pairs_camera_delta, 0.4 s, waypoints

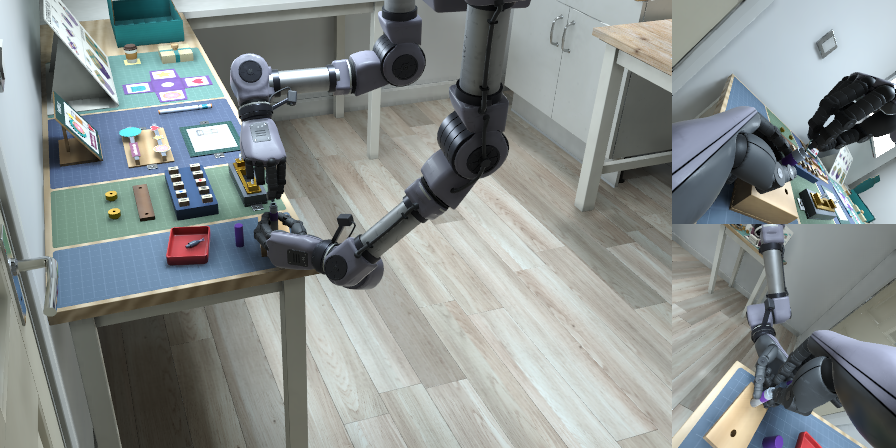R -121 -64 1457, -1 86 51, 31 49 -82, 4, tips 15 37 124, 21 55 126, 5 56 125, -12 42 56, -28 39 51. L -121 -11 1484, -34 -50 80, 94 -17 29, 10, tips 15 -34 124, 21 -59 125, 5 -59 125, -12 -43 55, -28 -40 51. Base. Camera 854, 1 -85 -53

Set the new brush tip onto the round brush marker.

R: position x=+0 y=+3 z=+2 rotation rx=-0.9 ry=+0.0 rz=+0.0 grip=-4 thumb thumb_x=+2 thumb_y=+13 thumb_z=-5 index index_x=-1 index_y=-9 index_z=-3 middle middle_x=+0 middle_y=-7 middle_z=-3 ring ring_x=+0 ring_y=+0 ring_z=+0 little little_x=+0 little_y=+0 little_z=+0 | L: position x=+1 y=+1 z=+1 rotation rx=+0.0 ry=+0.0 rz=-0.1 grip=-10 thumb thumb_x=+4 thumb_y=-28 thumb_z=-12 index index_x=-1 index_y=+14 index_z=-5 middle middle_x=+0 middle_y=+10 middle_z=-4 ring ring_x=+0 ring_y=+0 ring_z=+0 little little_x=+0 little_y=+0 little_z=+0
